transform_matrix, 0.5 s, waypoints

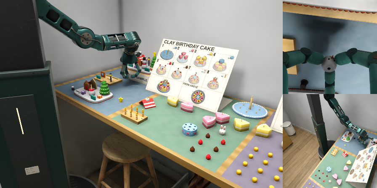R 280 -496 48, 0 0 -100, -99 -11 0, 21, tips 0 -21 136, 16 9 136, -16 9 137. Base. Camera -928 -189 498, 87 -27 -41, -30 -95 0
matrix: 0.112 -0.994 -0.002 0.280 -0.994 -0.112 0.000 -0.496 0.000 0.002 -1.000 0.048; gripper: 0.021; thumb: 0.000 -0.021 0.136; index: 0.016 0.009 0.136; middle: -0.016 0.009 0.137
base: 0.000 0.000 0.000

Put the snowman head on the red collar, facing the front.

matrix: 0.112 -0.994 -0.002 0.280 -0.994 -0.112 0.001 -0.497 -0.002 0.002 -1.000 0.150; gripper: 0.007; thumb: 0.000 -0.020 0.135; index: 0.012 0.006 0.134; middle: -0.012 0.006 0.135
